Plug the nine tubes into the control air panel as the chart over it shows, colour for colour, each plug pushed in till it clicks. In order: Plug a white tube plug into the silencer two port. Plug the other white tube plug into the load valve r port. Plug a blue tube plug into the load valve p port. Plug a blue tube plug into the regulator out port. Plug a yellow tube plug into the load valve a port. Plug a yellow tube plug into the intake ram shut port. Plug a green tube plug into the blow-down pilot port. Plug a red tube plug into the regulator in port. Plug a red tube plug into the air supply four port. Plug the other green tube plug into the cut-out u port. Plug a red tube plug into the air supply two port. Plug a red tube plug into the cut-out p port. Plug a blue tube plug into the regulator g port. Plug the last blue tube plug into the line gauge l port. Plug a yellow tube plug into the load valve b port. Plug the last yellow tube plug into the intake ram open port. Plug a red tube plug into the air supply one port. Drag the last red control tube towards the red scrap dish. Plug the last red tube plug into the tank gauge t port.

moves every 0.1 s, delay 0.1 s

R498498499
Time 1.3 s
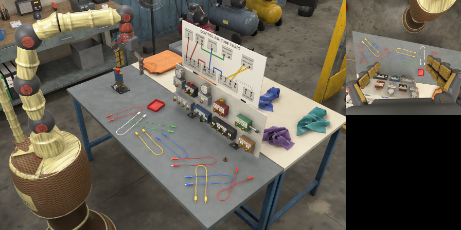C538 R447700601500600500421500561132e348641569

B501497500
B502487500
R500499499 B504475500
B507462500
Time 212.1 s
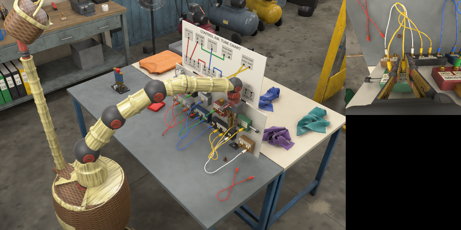C538 R581791602508599507436500577011e476707562

hold
hold
hold
hold
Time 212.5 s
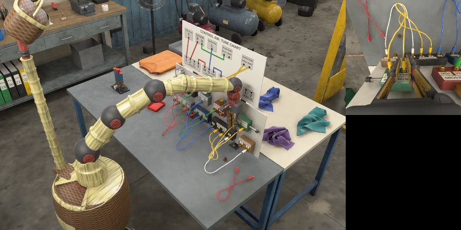C538 R581791601509599507436500577025e476707562

hold
R495495498
R489489493
R479483483
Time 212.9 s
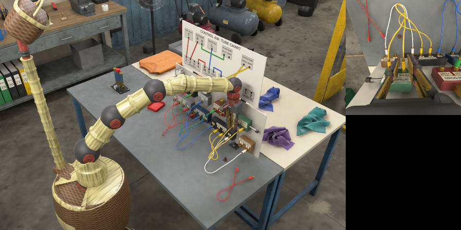C538 R579790601509599506436500577026e474704561

R467480473
R460483464
R459491457500501501500
R474507455500503501500
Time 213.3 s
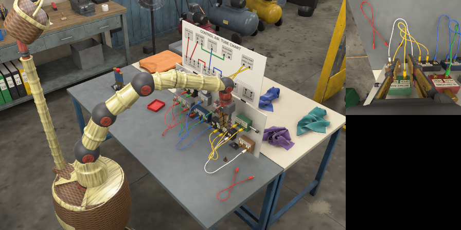C538 R563784585509599507437500578026e460690553

R501523456500505501500
R525535461499506501500
R539539467499506501500
R542538471499506500500
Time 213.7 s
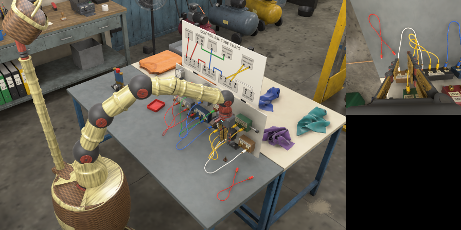C538 R572797571508599506443500582026e468695547

R541536472500507500500
R540535472500507499500
R541537472500506499500
R539540475499505498500
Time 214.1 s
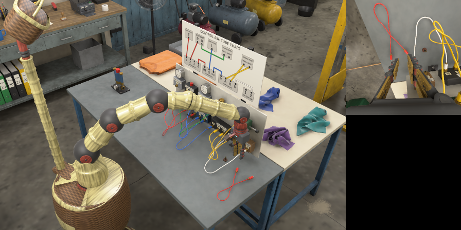C538 R589812559508600506451499587026e484713543

R533544479499505498500
R524544484500504498500
R514540490
R506530496500501498500
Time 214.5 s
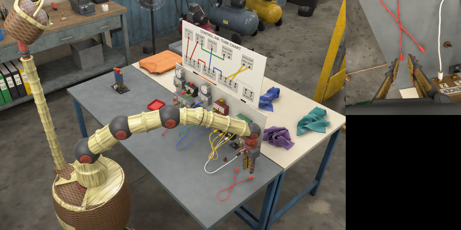C538 R600831552508600505455499589026e494730541

R501519500
R499510500
hold
hold
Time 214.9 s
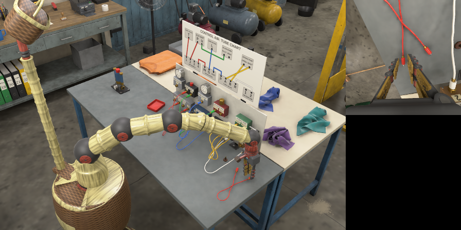C538 R601837552510599505456500590026e495734541

R498498500500500500500
hold
R498499500
R498501500
R498504500
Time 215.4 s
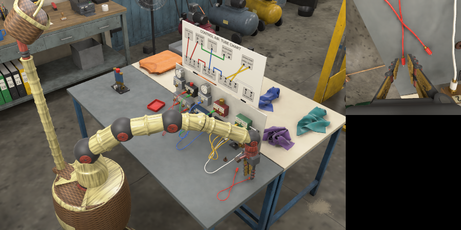C538 R601838552510599505456500590026e495734541

R498505500
R498504500
R498503500
R498504500
